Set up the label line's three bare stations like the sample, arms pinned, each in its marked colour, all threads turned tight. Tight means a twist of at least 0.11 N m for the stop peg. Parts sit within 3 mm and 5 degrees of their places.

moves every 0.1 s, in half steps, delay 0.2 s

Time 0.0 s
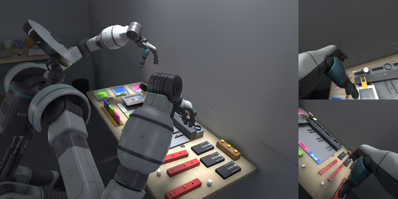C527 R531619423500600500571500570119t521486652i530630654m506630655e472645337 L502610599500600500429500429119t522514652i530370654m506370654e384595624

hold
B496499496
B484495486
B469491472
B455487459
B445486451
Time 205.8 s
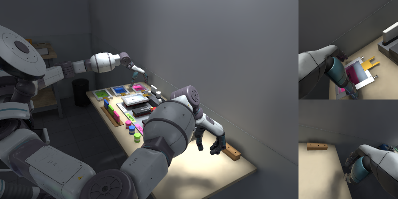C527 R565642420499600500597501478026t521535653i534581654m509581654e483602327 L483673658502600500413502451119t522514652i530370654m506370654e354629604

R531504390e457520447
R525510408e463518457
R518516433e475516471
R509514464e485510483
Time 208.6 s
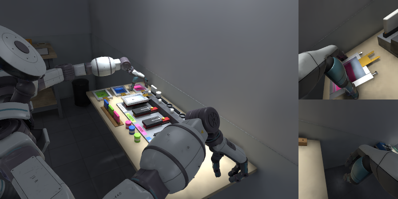C527 R574644391500600500597501477026t521535653i534581654m509581654e471609312 L483683659501600501414501450119t521514652i530372654m506372654e354633603

Lm500505500
Lt500494502i500505501m500502500
Lt500481505i500515504m500505501
Lt500470506i499522504m500509501
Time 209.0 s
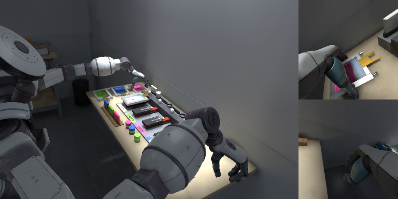C527 R574644391500600500597501477026t521535653i534581654m509581654e471609312 L483683659501600501414501450119t521515651i530371654m506375654e354633603

L500500500t500466505i499522503m500512500
L500500500t500465505i499524502m500513500
L500488500501498498500m500513500
L500466500501494498500
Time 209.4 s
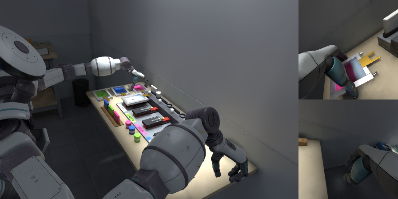C527 R574644391500600500597501477026t521535653i534581654m509581654e471609312 L483683659501600501414501450116t521512652i530376655m506376654e354633603

L501434496501486498500i500522503e496468505
R500500497 L503406490500478500500
L503388480500472500500
L507386468500470500500
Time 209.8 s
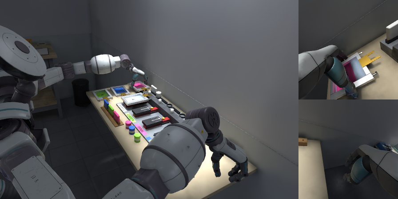C527 R574644391499600500597501477026t521535653i534581654m509581654e471609312 L483675658501600501417502444115t521512652i530377654m506376654e354631604

L511394453500470500500e516454499
L513404437499470502500e520452497
L515416421499470502500
L518432408502470501500
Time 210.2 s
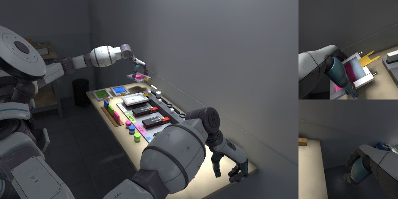C527 R574644391499600500597501477026t521535653i534581654m509581654e471609312 L484655653502600501429502430115t521512652i530376654m506376654e355622604

L523450397502470501500
L524466390499470502500
L524482385498470503500e552484484
L526492384498470503500e556484482
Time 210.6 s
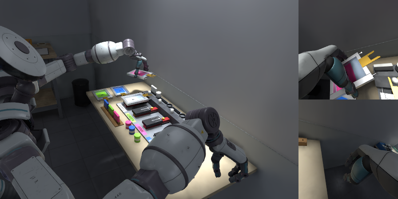C527 R574644391500600500597501477026t521535653i534581654m509581654e471609312 L487641635502600502445503416115t521512652i530376654m506376654e360616603

L526498384500470503500e564488479
L523508384500470503500e568498477
L524510383499470502500e575498471
L523518384498470503500e574498469
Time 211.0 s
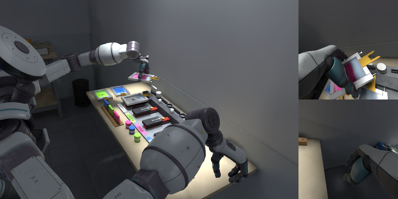C527 R574644391499600500597501477026t521535653i534581654m509581654e471609312 L493639610502600502467503406115t521512652i530376654m506376654e370614600

L526520384499470502500e575474464
L526524384500470503500e573448460
L524524383500470503500e572434455
L523524384498470503500e573428450
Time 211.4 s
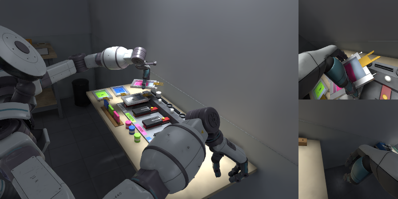C527 R574644391500600500597500477026t521535653i534581654m509581654e471609312 L498642587502600502488502401115t521512652i530376654m506376654e384612594

L523524387498470503500e573428440
L522528389499470502500e578428431
L523528387499470502500e574432426
L522530389499470502500e577434415
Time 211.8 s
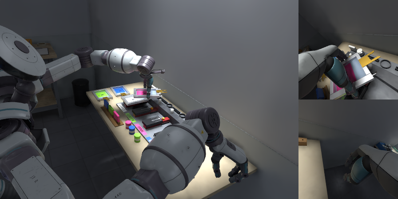C527 R574644391500600500597501477026t521535653i534581654m509581654e471609312 L502648564500600502509502400115t521512652i530376654m506376654e398599584

L522526389499470502500e575436409
L522528389499470502500e572436399
L521532393499470502500e569448397
L520536397500472500500e567474403
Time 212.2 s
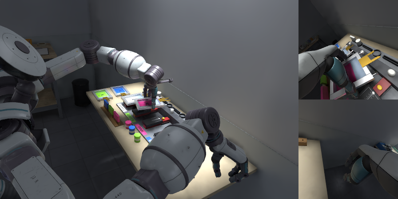C527 R574644391500600500597501477026t521535653i534581654m509581654e471609312 L507654542500600502531502405115t521512652i530376654m506376654e413585568

L516542419500476500500e552490422
L510546450499484502500t501467505i499522503e537506448
L505532481499490502500e519508475
L499518494e509508492
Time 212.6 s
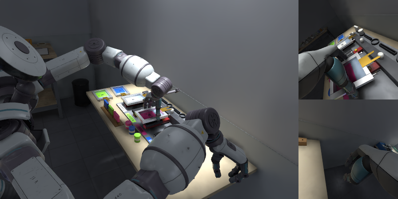C527 R574644391499600500597501477026t521535653i534581654m509581654e471609312 L510661524500600502546502411115t521512652i530376654m506376654e426579549

hold
hold
hold
hold
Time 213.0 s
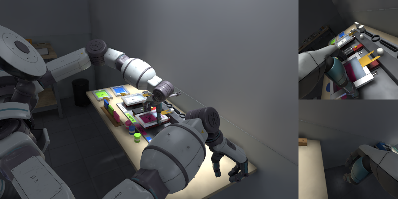C527 R574644391500600500597500477026t521535653i534581654m509581654e471609312 L511665522499600502551502414115t522512652i530376654m506376654e429580545

hold
hold
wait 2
L502502501
L502506504497500500500
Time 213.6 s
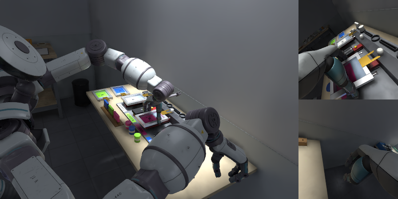C527 R574644391500600500597501477026t521535653i534581654m509581654e471609312 L511665522499600502550502414115t522512652i530376654m506376654e429580545

L504510505
L504510505
L504510505
L505508506499502502500
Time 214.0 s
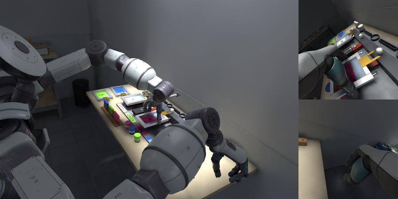C527 R574644391500600500597501477026t521535653i534581654m509581654e471609312 L511667523499600501550501414115t522512652i530376654m506376654e429581546

L508506506
L510502507
L511502506t499467505m501513501
L511500506
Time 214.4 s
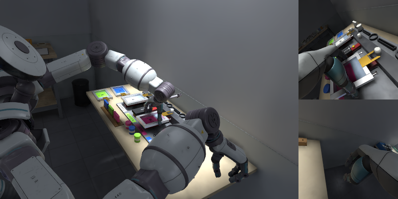C527 R574644391500600500597501477026t521535653i534581654m509581654e471609312 L512668524498600500550501413115t522512652i530376654m506376654e430582546

L509500504
L511498506
L511500506
L511502506
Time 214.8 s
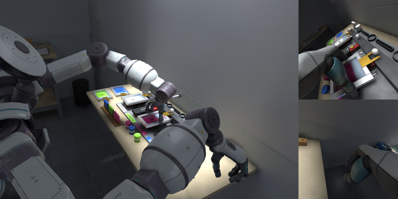C527 R574644391500600500597501477026t521535653i534581654m509581654e471609312 L514669525498600500550501413115t521512652i530377655m506376655e430584545

L511502506
L509502504
L505502504
hold
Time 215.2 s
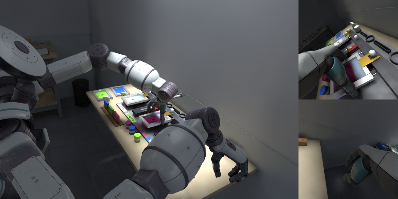C527 R574644391500600500597500477026t521535653i534581654m509581654e471609312 L517669526498600500550501413115t521512652i530377655m506376655e431585544

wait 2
L502500501500500500500t500479504i500514502m500508500
Lt500495501i500503500m500502500
Lt500501500i500499500m500499500
hold
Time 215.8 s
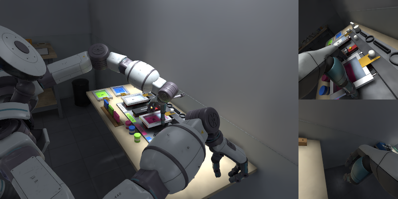C527 R574644391500600500597500477026t521535653i534581654m509581654e471609312 L517669526498600500550501413116t521513652i529377655m506376655e432585544

L500496500i500499500m500499500
L500494500t500499500m500499500
L500484500i500498500m500497500e498486496
L499472502e494480498
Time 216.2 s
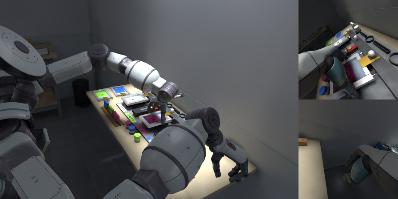C527 R574644391500600500597501477026t521535653i534581654m509581654e471609312 L517669527498600500550501413119t520515651i529374654m506375655e432585544

L494460505500504500500e486470505
L483456515500512500500t501500500i500498499m500498500
L459460537500522500500m500498500
L436470557500528500500
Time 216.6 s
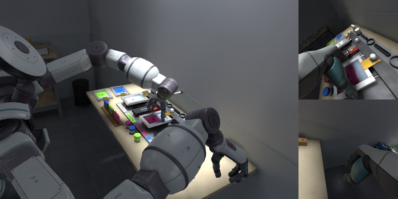C527 R574644391499600500597501477026t521535653i534581654m509581654e471609312 L516663527498600500548501412119t520514651i529372654m506372655e430582544

L420482572500532500500e411458591
L417488575498534499500e401460590
L416494577500534500500e395468588
L416498577500534500500e392480586
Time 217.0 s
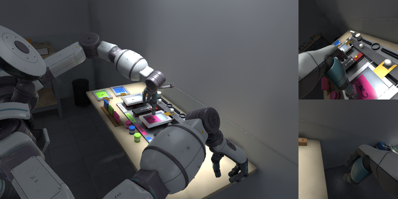C527 R574644391499600500597501477026t521535653i534581654m509581654e471609312 L504658539499600501529502404119t521514651i529371653m505370655e417573558

L417502575500534500500e387486582
L416504577500534500500e381500583
L415506576500534500500e376530589
L415508576499534502500e369548589
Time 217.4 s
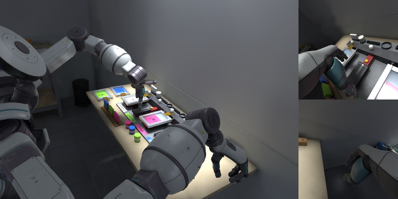C527 R574644391499600500597501477026t521535653i534581654m509581654e471609312 L487658554499600502505502400119t521514651i529371653m505370655e396568575

L416510577498534499500e363566584
L418510578500534500500e357560572
L417510575500534500500e353566561
L417510575500534500500e346570551
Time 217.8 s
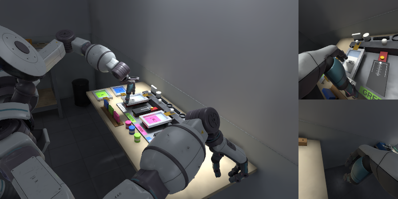C527 R574644391499600500597501477026t521535653i534581654m509581654e471609312 L470659569500600501481501402119t521514651i529370653m506370655e369576592

L416512577498534499500e341568537
L416512577498534499500e343556521
L417512575498534499500e346566511
L416514574500534500500e348580502
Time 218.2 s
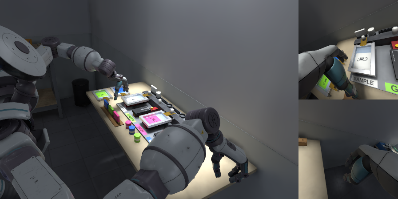C527 R574644391499600500597501477026t521535653i534581654m509581654e471609311 L453661585500600501457501410119t521514651i529370653m506370655e339590603

L416516577501534498500e350570489
L416516577500536497500
L417516575498536499500
L417520575500534500500
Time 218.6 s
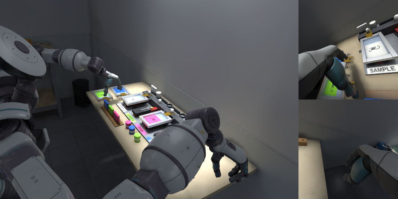C527 R574644391499600500597501477026t521535653i534581654m509581654e471609311 L436664600501600502436502423119t521514651i529370653m506370655e309603603

L420526575500532500500
L427530570498532499500
L443534552498526499500
L465534533501520498500
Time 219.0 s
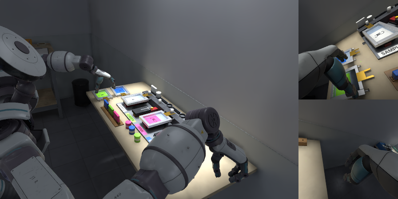C527 R574644391500600500597501477026t521535653i534581654m509581654e471609312 L420669615501600501420501440119t521514651i529370653m505370655e285614597

L483524515
L496510505500504500500
hold
hold
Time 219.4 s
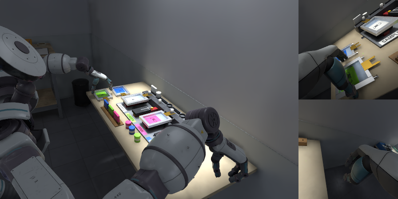C527 R574644391500600500597501477026t521535653i534581654m509581654e471609312 L413674621502600501413502451119t521514651i529370653m506370655e275619592

hold
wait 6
L499512502
L499524502
L498532503499498502500
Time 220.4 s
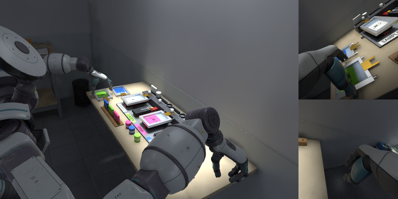C527 R574644391500600500597501477026t521535653i534581654m509581654e471609312 L413674621502600501413502451119t521514651i529370653m506370655e275619592

L500530503
L502528501
L500526500
hold
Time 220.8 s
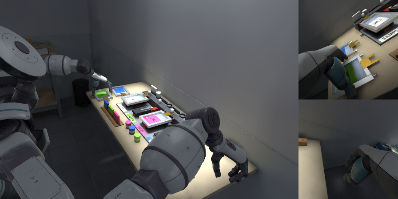C527 R574644391500600500597500477026t521535653i534581654m509581654e471609312 L413679621501600500413501450119t521514651i529370653m506370655e276619593

L500504500
hold
hold
L500500500
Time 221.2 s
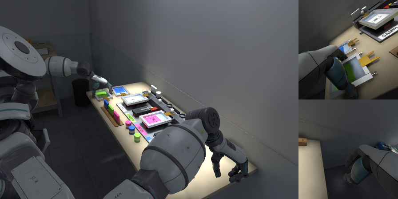C527 R574644391500600500597501477026t521535653i534581654m509581654e471609312 L413683621501600500413501450119t521514651i529370653m506370655e276619593

Lm500499500
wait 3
Lt500491502i500507502m500502500
Lt500489502i500510502m500505500
Lt500495501i500505501
Li500503501m500505500
Lt500488503i500507502m500502501
Lt501475504i500516503m500505501
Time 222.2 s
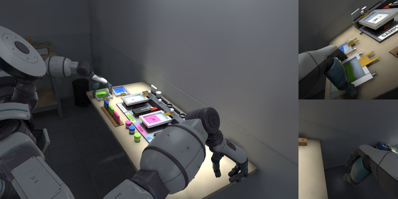C527 R574644391500600500597501477026t521535653i534581654m509581654e471609312 L413683621501600500413501450117t521511652i530373654m506373654e276619593

Lt501464503i500523504m500510501
Lt501462503i500525504m500511501
Lt501463502
hold
L500496500
L500480500501496498500
L504458498501488498500
L513434490500478500500
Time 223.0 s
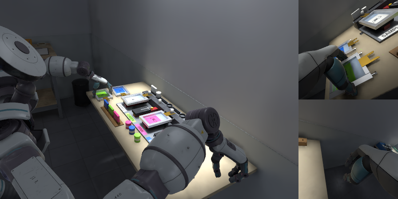C527 R574644391500600500597501477026t521535653i534581654m509581654e471609312 L413683621501600500413501450114t521508653i530373654m506373655e276619593

L524420478500470500500
L541420466502464501500
Re499500502 L555432454502462501500e574456531
L567448445500460503500i499527503m500512500e593446536
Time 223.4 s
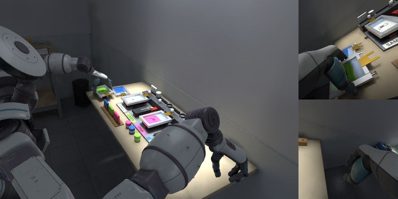C527 R574644391500600500597500477026t521535653i534581654m509581654e471609312 L415672619502600500421502439114t521508653i530373654m506373655e278618594

Re500496500 L573460437500460503500e609440535
L575476434500460503500e621440532
L579480432502462501500e632436525
L579486432502462501500
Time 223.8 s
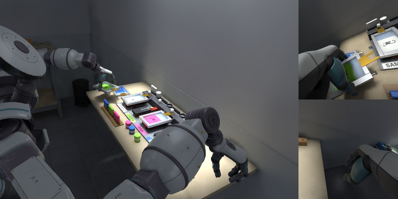C527 R574644391500600500597500477026t521535653i534581654m509581654e471609312 L425661611501600501438501422114t521508653i530374654m506373655e295608600

L579490432500462500500
L579496432499462502500e647454502
L579498432500462503500e649454493
L578500431502462501500e652460482
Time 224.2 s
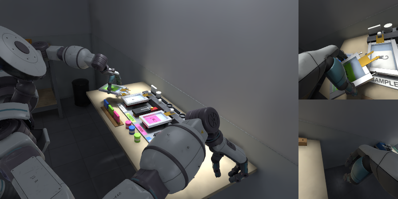C527 R574644391500600500597500477026t521535653i534581654m509581654e471609312 L443657596501600501465501406114t521509653i530374654m506373654e322597604

L577500433502460501500e648468474
L578500434500460500500e647478466
L578504434499462502500t502464503i499525504m500511501e640488461
L579506432499462502500e636468447
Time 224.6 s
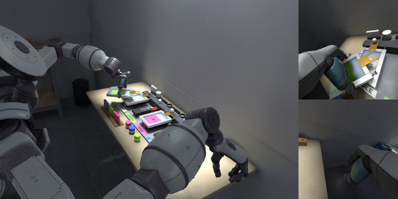C527 R574644391500600500597500477026t521535653i534581654m509581654e471609312 L458657583501600501492501400114t521509653i530374654m506373654e351589601

L577506433500462503500e634454433
L577504433502462501500e627446423
L575508434502462501500e618462421
L574512439500464500500e611468416
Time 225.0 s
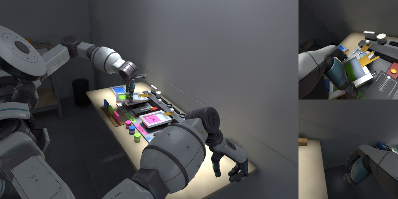C527 R574644391500600500597500477026t521535653i534581654m509581654e471609312 L472659571500600500516500401114t521509653i530374654m506373654e379584591

L565518444500466500500e597488426
L548522461500476500500e568500447
L525526477500486500500e544504466
L509516492500494500500e518498483
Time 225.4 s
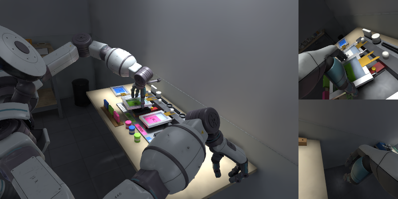C527 R574644391499600500597501477026t521535653i534581654m509581654e471609312 L487661558499600501541501409114t522509653i530374654m506373655e402577575

L501504498
hold
L500498500
hold
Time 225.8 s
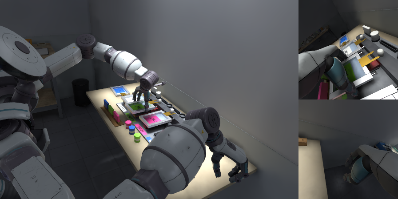C527 R574644391500600500597501477026t521535653i534581654m509581654e471609312 L492665554499600501550502414114t522509653i530374654m506373655e407578570

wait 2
L500500500
L502504501
L503508500501498498500
L504510501
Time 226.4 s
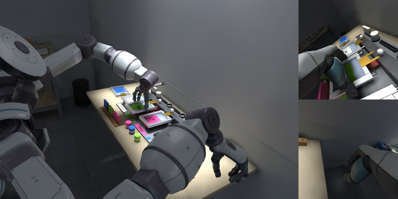C527 R574644391500600500597501477026t521535653i534581654m509581654e471609312 L492665554499600501550502413114t522509653i530374654m506373655e407578571

L504510501
L506510502500500497500
L506510502
L508508503
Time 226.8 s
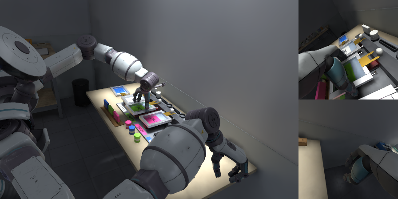C527 R574644391500600500597501477026t521535653i534581654m509581654e471609312 L493667554499600502551502414114t522509653i530374654m506373655e408579570

L508504503
L509502504
L511502506
L511502506
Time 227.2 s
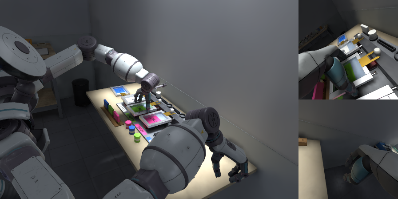C527 R574644391500600500597501477026t521535653i534581654m509581654e471609312 L495668555501600501551501414114t522509653i530374654m506373655e409581570

L510500507
L510498507
L511500506
L509502504
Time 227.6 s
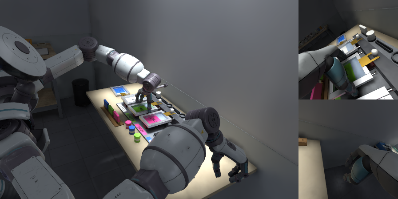C527 R574644391500600500597501477026t521535653i534581654m509581654e471609312 L497669556500600501551501414114t522509653i530374654m506373655e410582570

L509502504
L509502504
hold
hold
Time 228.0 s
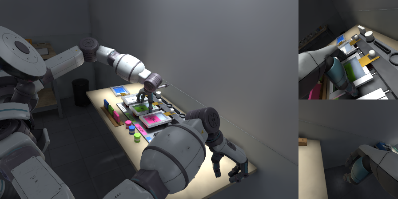C527 R574644391500600500597501477026t521535653i534581654m509581654e471609312 L499669557501600501551501414114t522509653i530374654m506373655e411583569

hold
L502500501
Lt501472503i499521503m501509501e502496497
Lt500489502i500508502m500503501
Lt501500500i500499500m500499500
Lt500501500
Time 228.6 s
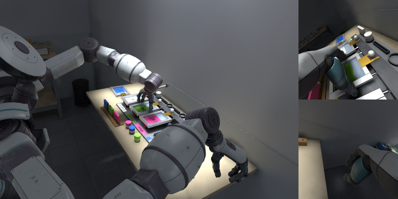C527 R574644391500600500597500477026t521535653i534581654m509581654e471609312 L500670557501600501551501414114t521509653i529374654m505373655e411583569

L500498500m500499500
Lt501500500i500500501
L500494500t501501500i500498500m500498500
L500484500t501503499i500497499
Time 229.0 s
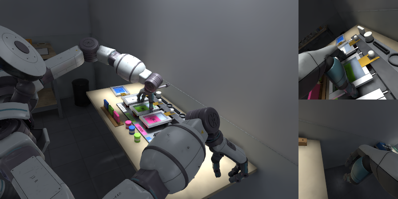C527 R574644391500600500597501477026t521535653i534581654m509581654e471609312 L500669557501600502551501414119t521511652i529372653m505372655e412582569

L500474500
L495468506500506500500t500502500
L488466519500512500500i501501500
L474472541500522500500e454470528
